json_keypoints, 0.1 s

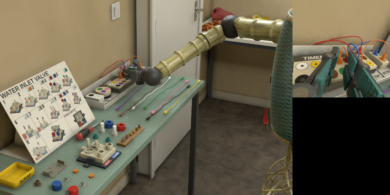R 976 -284 98, 84 -49 -22, -51 -86 -5, 20. Base. Camera -23 1583 906, 39 -82 -41, -90 -43 0
{"arm": {"points": [874.4, -225.0, 123.5, 985.9, -266.6, 98.6, 965.6, -300.8, 96.7]}, "base": [0.0, 0.0, 0.000]}

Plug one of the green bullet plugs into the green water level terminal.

{"arm": {"points": [865.8, -204.1, 154.4, 965.0, -251.0, 101.9, 940.7, -282.4, 99.3]}}
